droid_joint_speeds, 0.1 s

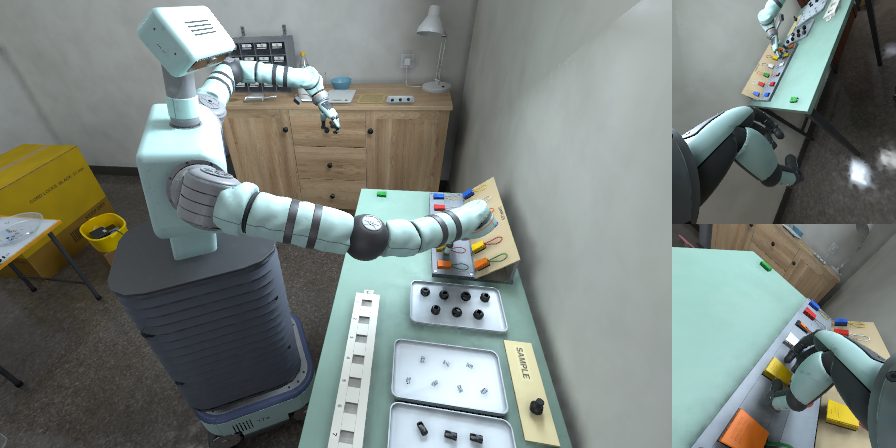R joints 71 40 -56 40 131 -79 -36, 637 -224 22, -16 5 -99, 47 88 -3, 17, tips 14 19 90, 14 60 92, 5 37 61. L joints 70 94 -68 96 145 -62 -37, 501 364 162, 0 0 -100, -50 86 0, 16, tips 14 -19 90, 14 -60 92, 5 -36 62. Torso joints 206. Base. Camera 164 -821 688, 21 76 -62, 95 -31 -6

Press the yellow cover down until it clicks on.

[0.02, 0.02, 0.01, 0.03, 0.00, -0.02, 0.04, 0.78, 0.000, 0.000, 0.000, 0.000, 0.000, 0.000, 0.000, 0.000, 0.000, 0.00, -0.01, 0.00, -0.01, 0.00, 0.00, 0.00, 0.79, 0.000, 0.000, 0.000, 0.000, 0.000, 0.000, 0.000, 0.000, 0.000, 0.000, 0.000, 0.000, 0.00]
